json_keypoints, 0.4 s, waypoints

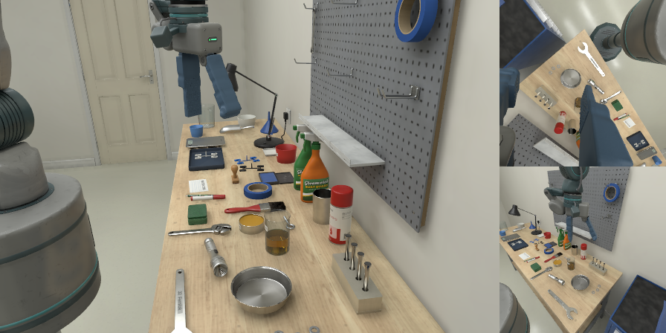R 239 -394 499, 2 6 -100, 14 99 6, 90. Camera -217 -880 644, 73 58 -37, 61 -79 -3
{"arm": {"points": [237.2, -400.8, 618.7, 231.6, -448.4, 495.7, 247.2, -339.7, 502.1]}}

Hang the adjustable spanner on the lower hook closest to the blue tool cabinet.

{"arm": {"points": [305.9, -316.9, 521.7, 298.4, -358.6, 396.7, 333.1, -254.9, 408.4]}}
